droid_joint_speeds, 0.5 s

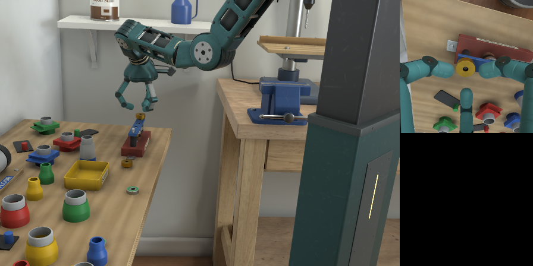R joints -12 27 73 -39 -89 -106, 548 27 98, 0 0 -100, -41 91 0, 37, tips 0 -27 136, 23 13 136, -23 13 136. Torso joints 775. Base. Camera -500 880 501, 65 -69 -33, -72 -70 6

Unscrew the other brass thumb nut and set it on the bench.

[0.06, 0.49, -1.10, 0.29, -0.52, 1.77, 0.75, 0.000, 0.000, 0.000, 0.000, 0.000, 0.000, 0.000, 0.000, 0.000, 0.000, 0.000, 0.000, 0.000]
